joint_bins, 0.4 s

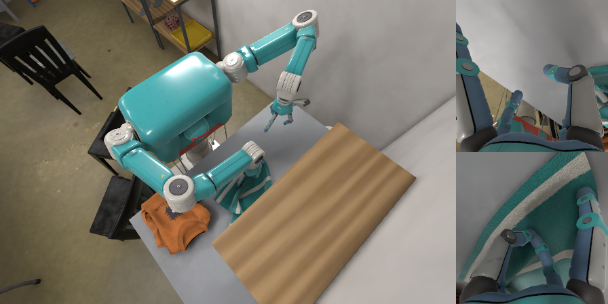R joints 102 14 -85 85 96 -78 89, 395 69 13, 1 -1 -100, 100 3 1, 0, tips 0 -3 121, 76 0 122, 0 4 121, -76 0 122. L joints 98 93 -75 136 -68 87 68, 320 301 141, 0 0 -100, 100 5 0, 45, tips 0 29 123, 96 0 109, 0 -29 123, -90 0 114. Torso joints 323. Base. Camera 619 -172 949, -36 22 -90, 64 77 -7

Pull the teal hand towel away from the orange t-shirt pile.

138 136 140 132 140 114 127 44 128 93 147 143 128 119 128 172 158 115 128 120 127 116 127 128 123 125 138 63 128 122 127 127 128 129 128 137 126 126 128 127 128 128 128 128
